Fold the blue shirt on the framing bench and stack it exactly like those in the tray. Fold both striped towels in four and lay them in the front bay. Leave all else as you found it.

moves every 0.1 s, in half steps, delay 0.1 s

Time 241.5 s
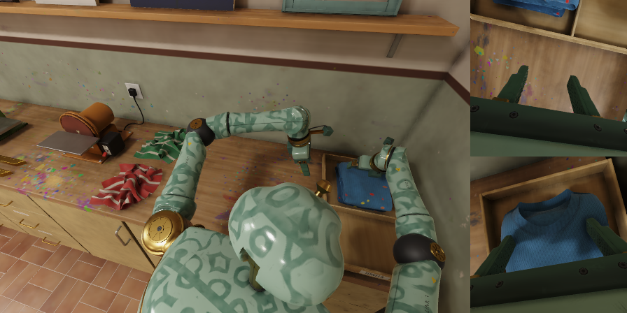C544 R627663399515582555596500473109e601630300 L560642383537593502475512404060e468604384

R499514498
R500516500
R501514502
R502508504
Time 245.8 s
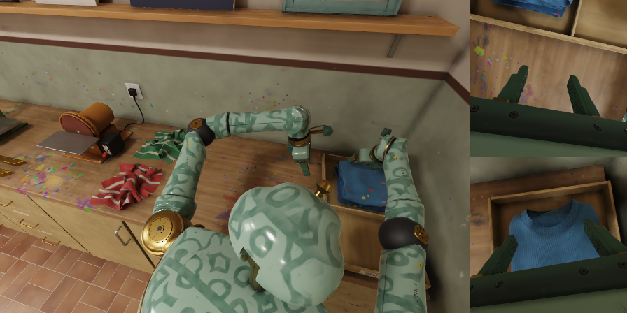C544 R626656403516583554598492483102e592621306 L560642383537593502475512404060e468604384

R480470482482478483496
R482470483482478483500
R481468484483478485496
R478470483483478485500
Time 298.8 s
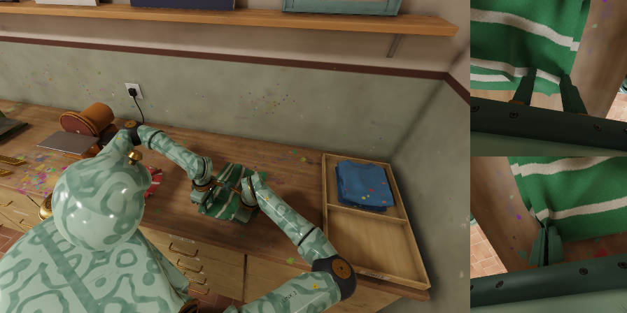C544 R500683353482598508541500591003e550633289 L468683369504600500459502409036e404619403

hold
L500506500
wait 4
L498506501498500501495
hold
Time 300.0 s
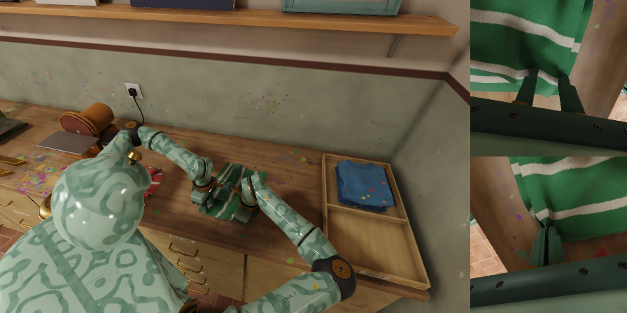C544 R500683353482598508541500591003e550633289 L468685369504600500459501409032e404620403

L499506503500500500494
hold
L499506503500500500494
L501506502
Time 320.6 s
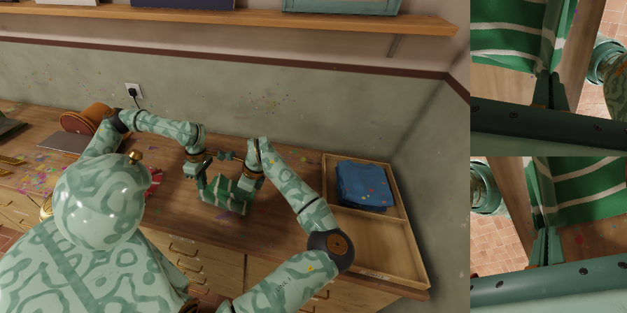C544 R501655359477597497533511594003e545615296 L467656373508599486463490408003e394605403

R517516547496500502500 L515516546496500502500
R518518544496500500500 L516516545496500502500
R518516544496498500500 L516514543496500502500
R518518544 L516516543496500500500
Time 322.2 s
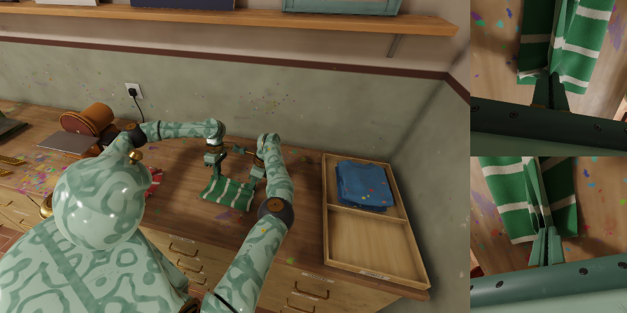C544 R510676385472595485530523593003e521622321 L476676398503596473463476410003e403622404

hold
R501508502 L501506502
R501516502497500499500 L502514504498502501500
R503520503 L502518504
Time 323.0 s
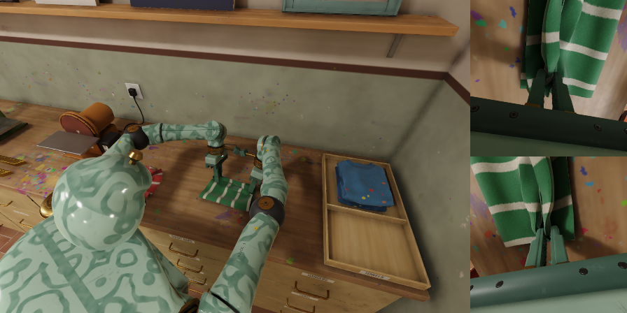C544 R511680386472594483529525592007e516625324 L476680400502596472463474411007e404625404

R502498504502500499507 L501498502502500499511
R500500504502500499500 L502500504502500499500
R500500504 L502500506
R504498509506502498500 L504498509506498498500
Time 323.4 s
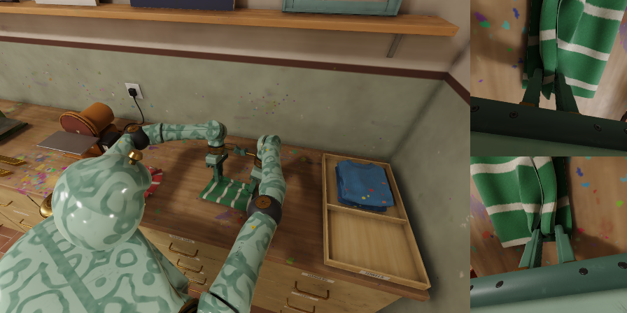C544 R511680387472595484530524592020e515625325 L476680401502596473463476410020e404625403

R506498515509502496500 L505498513509498496500
R508498518511502495500 L505498517511498495500
R506498519511502495500 L506500519511500495500
R506498519511502495500 L506498519511500495500
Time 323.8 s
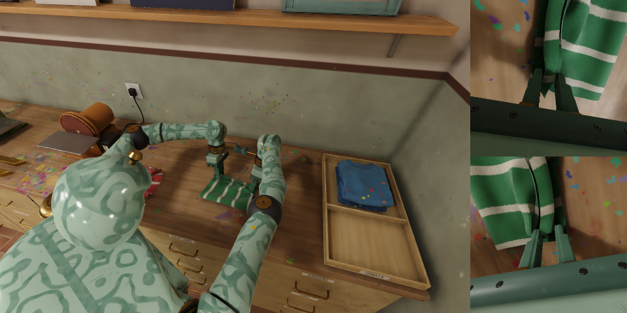C544 R513680390475596490531518593020e515625325 L478680404505598479463482409020e404624403

R506498519511502495500 L508498518511498495500
R506498519511504495500 L507498517511498495500
R505498517512504497500 L507500517511498495500
R506498515512502497500 L506500515511498495500
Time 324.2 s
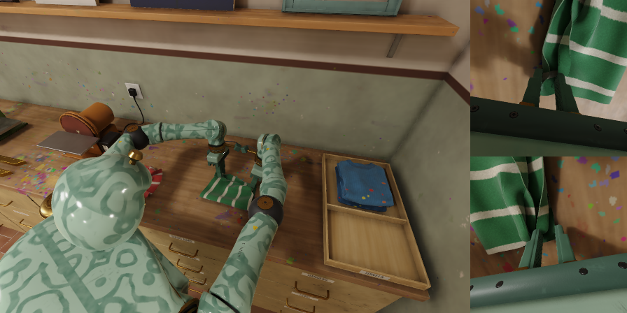C544 R514679395477597498534510594020e515625324 L479680408508599486463490407020e404624404

R508500514509502496500 L506498515511498495500
R507500517509502496500 L506498515509500496500
R504496516511502495506 L506496515509500496506
R503480507509502496500 L503480507509498496500
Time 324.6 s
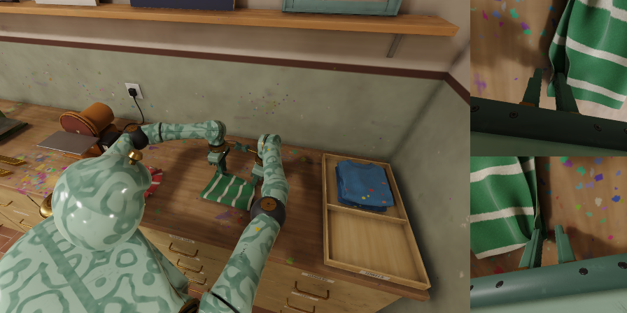C544 R515680398480598505535502594020e517625323 L480680411511599493464498407021e403624404

R500462500507502497510 L500462500509498496504
R498450496507502497500 L498452496507498497500
R498454496507502497500 L498454494506500498500
R499472498 L498470496
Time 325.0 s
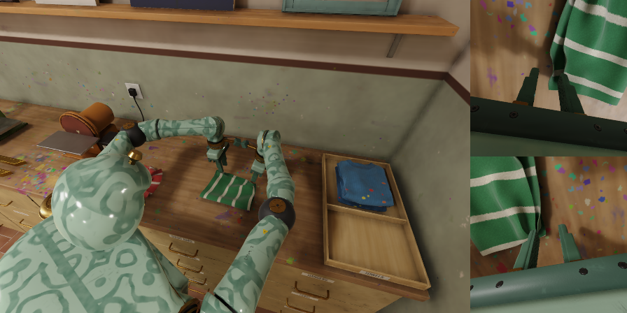C544 R516672398483598511537496593030e522622320 L481672412513599499465504406030e402621404

R499488498
hold
hold
hold
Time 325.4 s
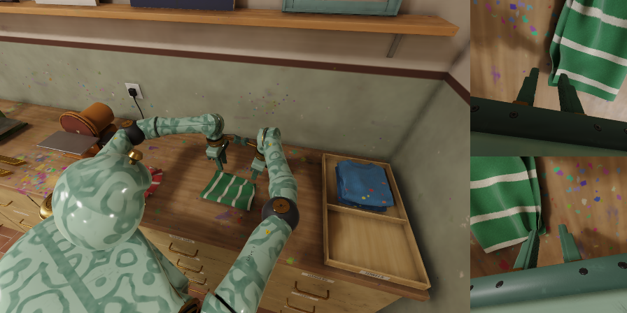C544 R516670398483598512537495593030e523620319 L481670412513599500465505407030e402619404

hold
hold
R486498471499498498504 L484498467499498498504
R471496440498496494508 L469496435498496494508
R463494420497496493500 L460494419497496493500
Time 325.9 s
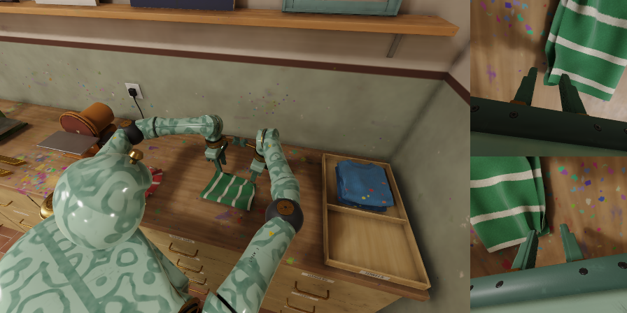C544 R514670395484598511536495593039e526620318 L479670408514599500466505406038e400619404

R460494419495496493504e550498453 L459494417495496493504
R464496422495496493500 L458498420495498493500
R464496424495496493504 L460498419495498493504
R464494422495496493500 L459496417495496493500
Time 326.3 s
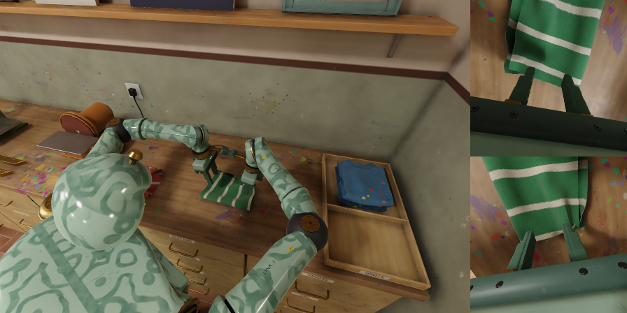C544 R507669379489599509533495594047e537619308 L471669391520598498468505405046e390618405

R463496426493496494500 L462494423495496493500
R478498451 L475498450
hold
hold
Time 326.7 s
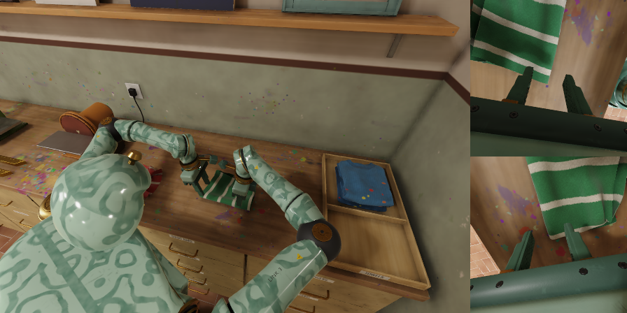C544 R501669367493600506531496595046e541617302 L465669379524597497470504405046e384617406

hold
R500516506502498499500 L502518504
R503534512 L505536511502498499500
R507546517502498499500 L507548517502496499500
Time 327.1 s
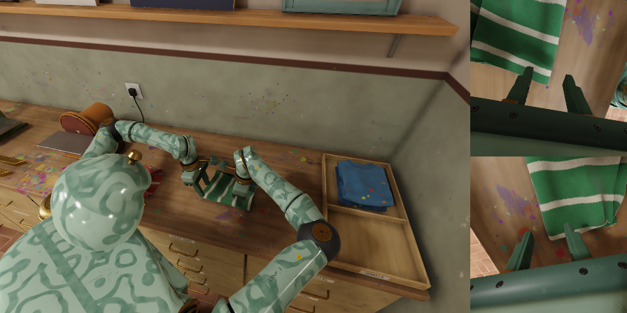C544 R501671368493600507530496595046e541617302 L465671379524597496470504405046e384618406

R507542517502498499500 L507546517502496499500
R504534509 L504536509
R501524502 L501524502
R499518498 L499518498
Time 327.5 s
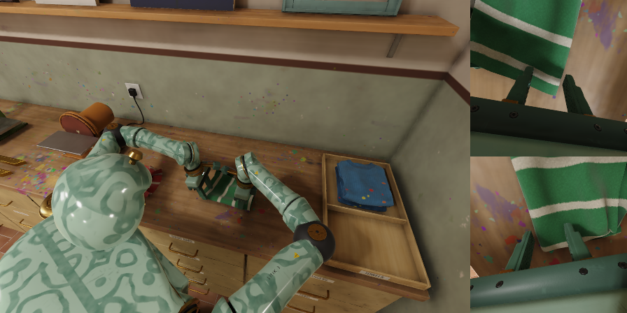C544 R502679371493600507529495596046e541622304 L467680382524597498472505404046e385623406

R499518498 L499518498
R500520500 L499520498
R500518500 L499518498
R499510498 L500510500
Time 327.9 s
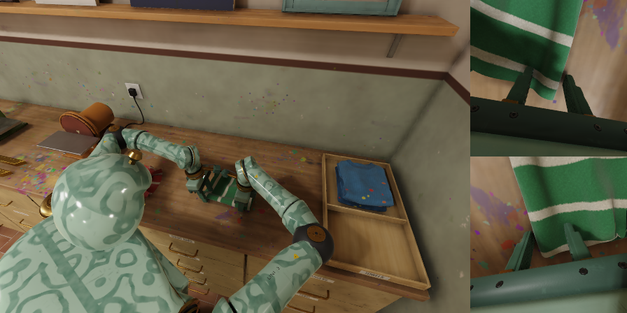C544 R503683371493600507529495595046e541625304 L467684382524597498472505404046e385626406

hold
L500506500500500500500
hold
hold
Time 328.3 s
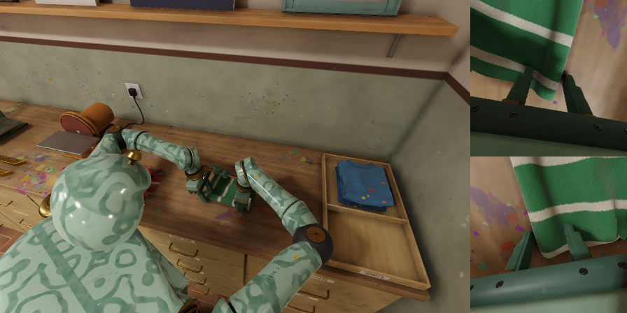C544 R502683371494600508529495595047e541625304 L467684382525597499472506404046e385626406

R501504502500500500493 L501506502498500501493
R502504504500500500486 L502506504498500501487
R502504506 L502506506
R502504506498500501491 L500506504498500501490
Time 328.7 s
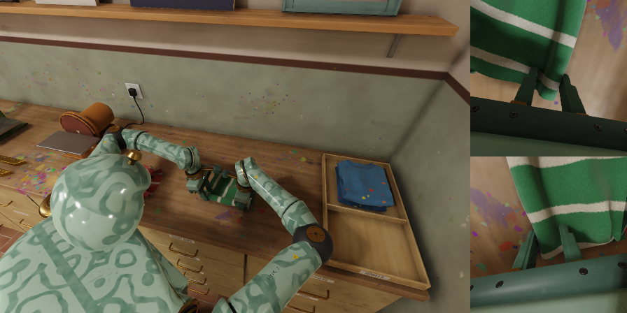C544 R503683371494599508529494595033e541625304 L467684383525597499472506404033e385627406

R502504506 L500506506498500501490
R502504506500500500494 L501506508498500501493
R503506507 L502506510
R503506507500500500492 L501508508500500500492
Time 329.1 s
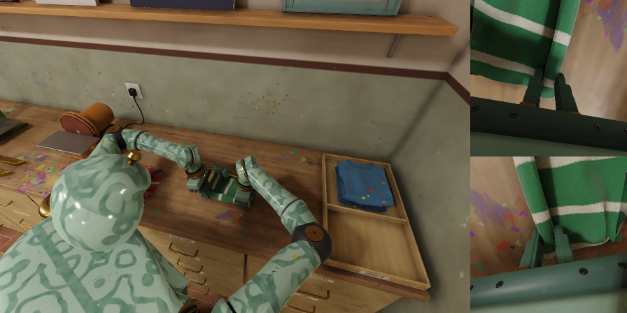C544 R503683372494599508529494595019e540625305 L467684384525597498472505404019e385627406

R503506507 L501508508
R502506506498500501496 L501508508501500502492
R503506507 L502508510
R503506507 L502508510498500501493
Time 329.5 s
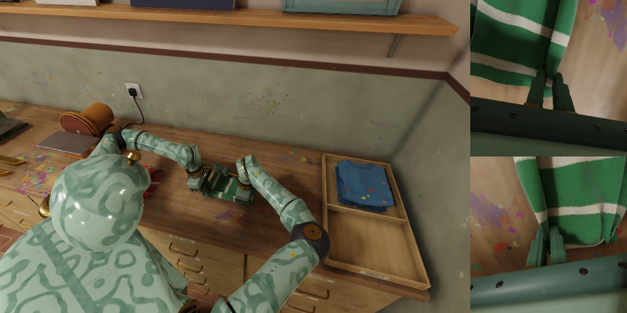C544 R503683374493599508529495595007e539625305 L468684385525597499472506404013e385627406

R503506507 L502508510498498501493
R503506507 L501508508500498500494
L500508506
hold
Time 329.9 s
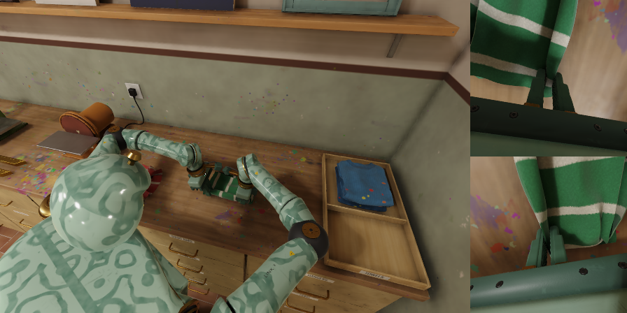C544 R504683375493599507529495595007e539625306 L468684386525597498472506404013e385627406

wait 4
R502486506 L500488504
R503468507 L501468508
R501454508 L501454508
R502448506 L502448504500500500494
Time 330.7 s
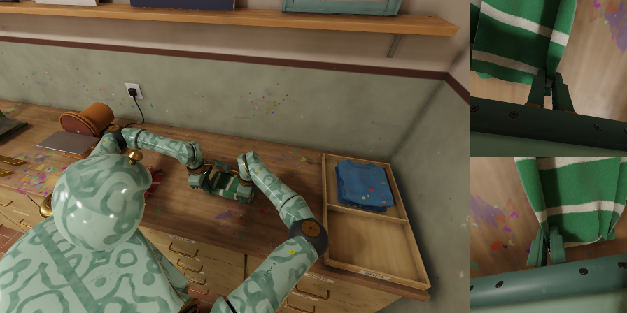C544 R504681376493600507529495595007e538623307 L468681387525597498473506404011e385625406

R510440509 L509440505500500500495
R518432512499498498500 L518432506
R522428511 L520428507
R521428509501498497500 L520428507499498498500
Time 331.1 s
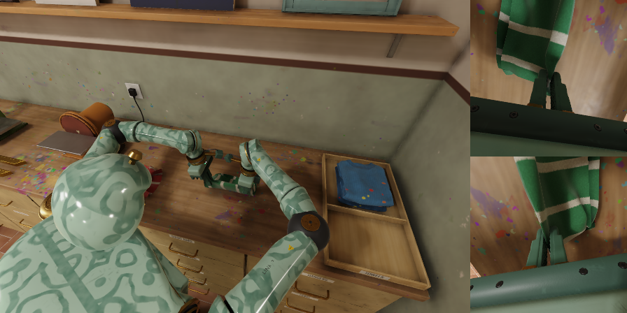C544 R506669378493600507529495596007e537616307 L470669389525597498473505404008e386618406

R522426511501498497500 L521426509
R525430507499498498500 L524430505499498498500
R534446493496498500500 L532446489496498500500
R546466475493496499500 L543466467493498499500
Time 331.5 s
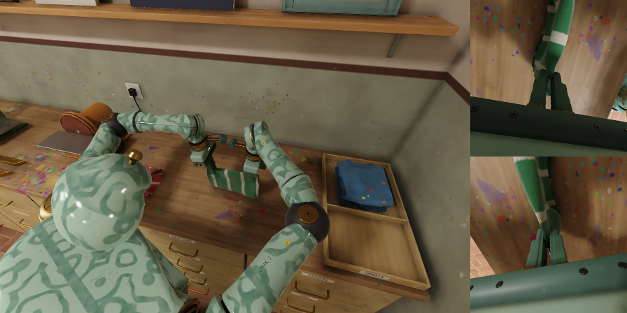C544 R511654380494600507527495596007e534606307 L475654390526597498474505404008e390610404

R555476465491496499500 L550476458493496499500
R555476465492494501500 L552476457491496499500
R553474465492494501500 L550474458491498499500
R550476464491494499500 L550474458491498499500
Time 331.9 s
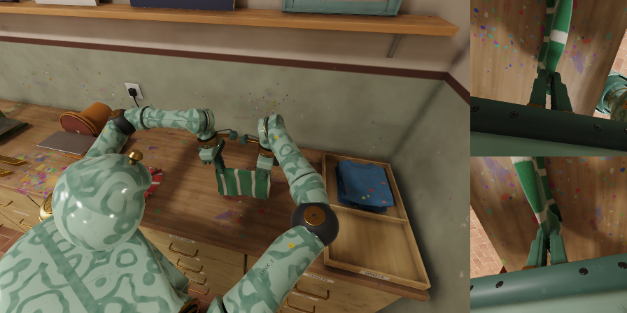C544 R521647374494600501524500597007e536602303 L484648383526596493476500403008e400606402

R552476463491496499500 L550474458493498499500
R551478462491496499500 L549478456491498499500
R550484458489494500500 L545486451491498499500
R546494453488494498500 L542494444491496499500
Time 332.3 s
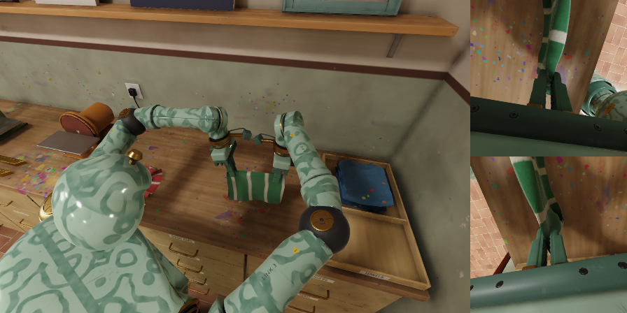C544 R532642367493600495521506598007e539598298 L495643375527596488477494403008e411603397

R544498449490494497500 L541498442491496499500
R543498446491494499500 L540500440490498497500
R543498448489494500500 L540500440490498497500
R543500448488494498500 L541500442491498499500
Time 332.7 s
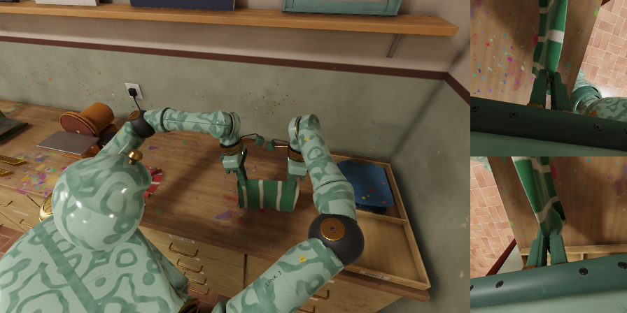C544 R541642357494599488516512598007e542595292 L504642363527595482479488403008e421602393

R543498448488494498500e514498471 L541500442491498499500
R545498447489494500500 L540500440491496499500
R544498449489494500500 L540498440491496499500
R541498453490496497500 L538498445490498497500
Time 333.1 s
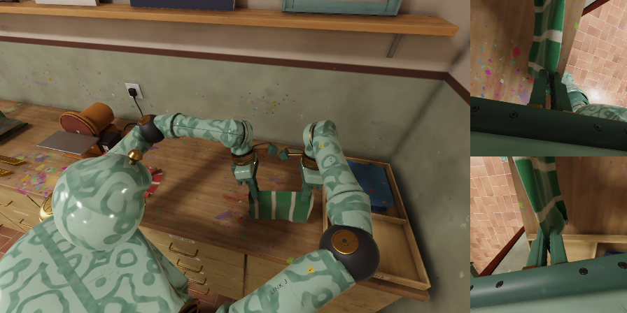C544 R550642346495598481512520597007e545595285 L513643351528593477481481404008e430603387

R526498468493498499500 L524498464
hold
hold
R498498501
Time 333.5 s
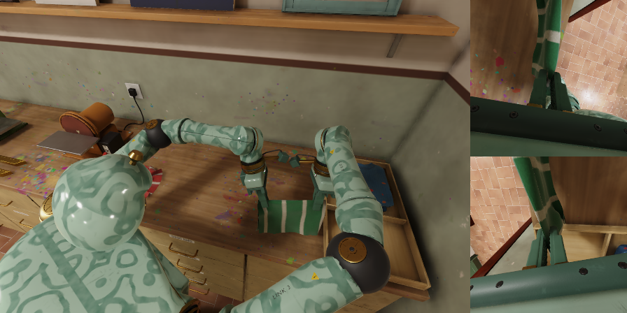C544 R556642339495597476510524596007e546593282 L519642343529592473482477404008e436604382

hold
hold
hold
hold
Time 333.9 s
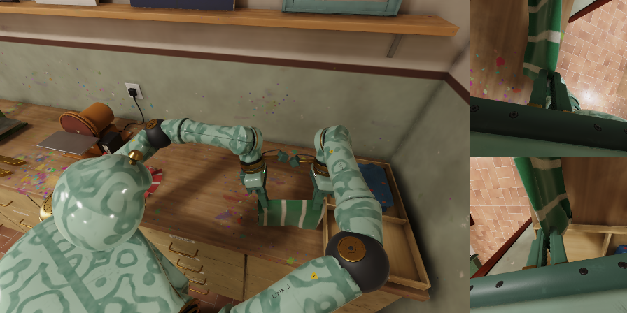C544 R556642340495597476510524596007e545593282 L519642344529592473482478404008e435604382

hold
hold
hold
hold
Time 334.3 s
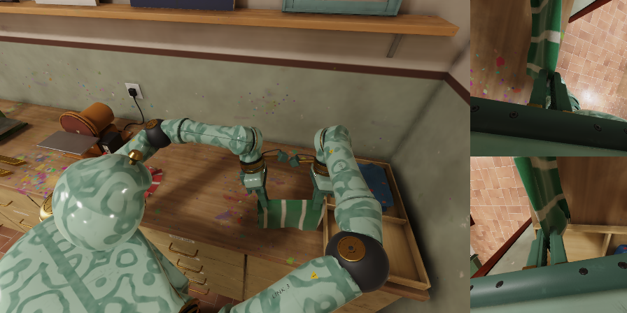C544 R556642340495597476510524596007e545593282 L518642344529592473482478404008e435604382

hold
hold
hold
hold
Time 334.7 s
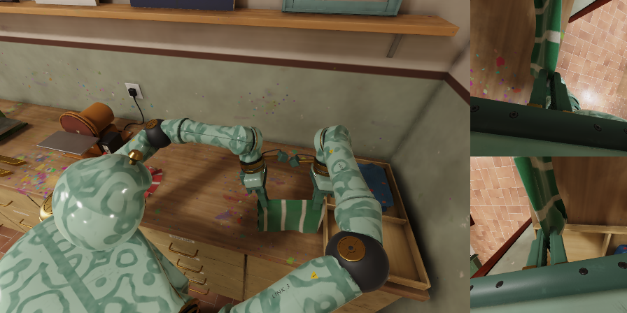C544 R556642340495597476510524596007e545593282 L518642344529592473482478404008e435604382

hold
hold
hold
hold
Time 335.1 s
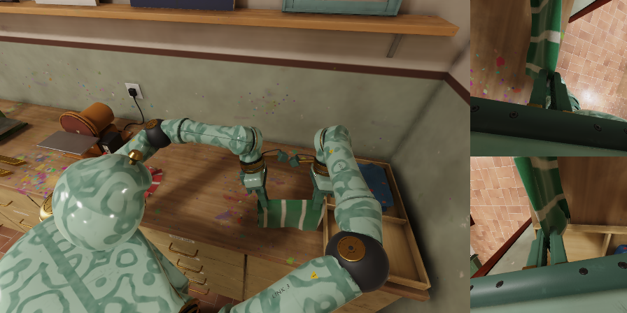C544 R556642340495597476510524596007e545593282 L518642344529592473482478404008e435604382

hold
hold
hold
hold
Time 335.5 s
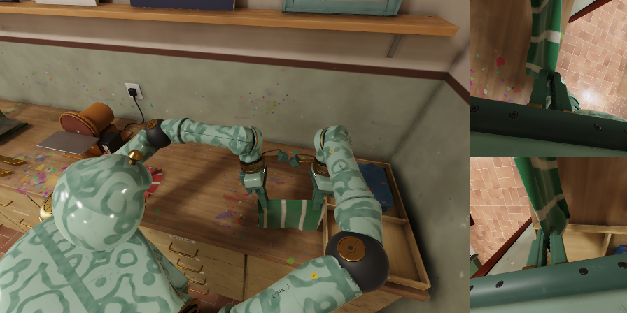C544 R556642340495597476510524596007e545593282 L518642344529592473482478404008e435604382

hold
hold
hold
hold
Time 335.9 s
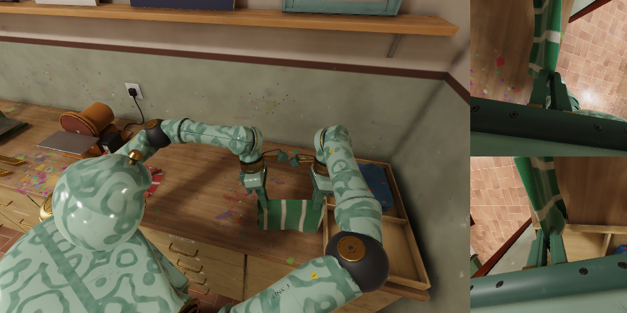C544 R556642340495597476510524596007e545593282 L518642344529592473482478404008e435604382

hold
hold
hold
B502497498
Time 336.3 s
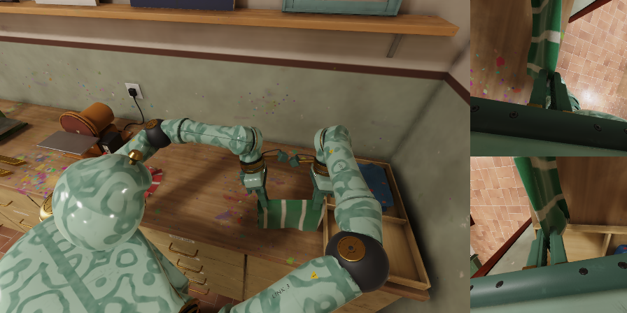C544 R556642340495597476510524596007e545593282 L518642344529592473482478404008e435604382

B505492496
B508485492
B511480489
L501500497 B514475486
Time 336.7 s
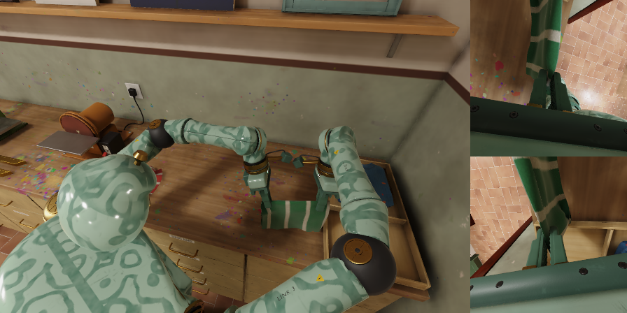C544 R559642338495597476512525596007e549593280 L522642342529592472480478405008e440604382

B516471484
B518467482
B519465480
B520464480
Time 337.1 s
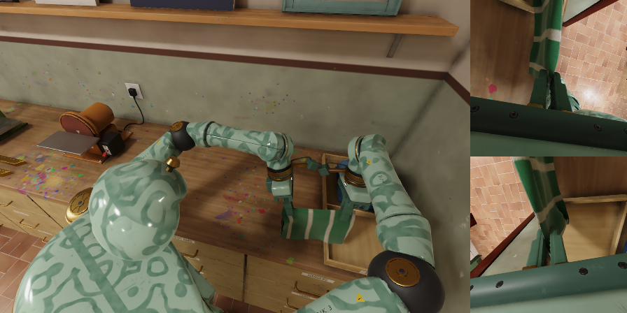C544 R576642329494597476516524596007e562593272 L539642335528592471476478406008e458604379

B519464480
B519465481
B517468482
B516472484
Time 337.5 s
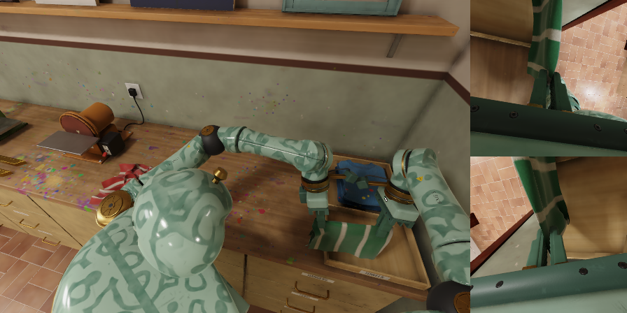C544 R596642317493597477521524595007e579593261 L559643325526592470471478407008e481604373

B513476487
B510481490
B507487493
B504493496
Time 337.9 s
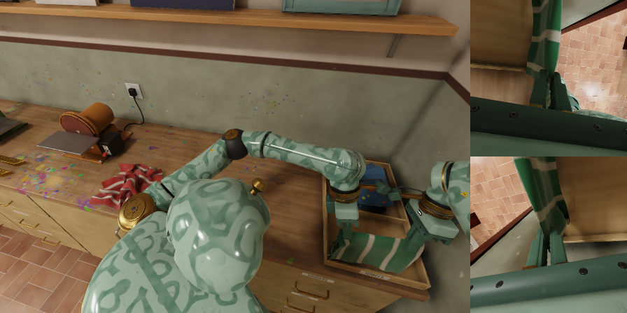C544 R609642308492597477525524594007e590593253 L573643318524592469467478408008e497604369

hold
hold
hold
hold
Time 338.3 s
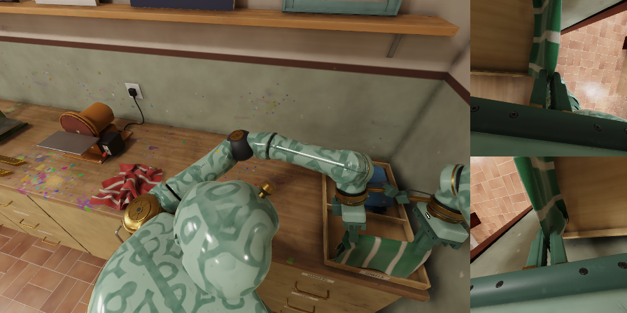C544 R611642306492597477526524594007e592593251 L575642316524592469467478408008e499604368

hold
hold
hold
hold
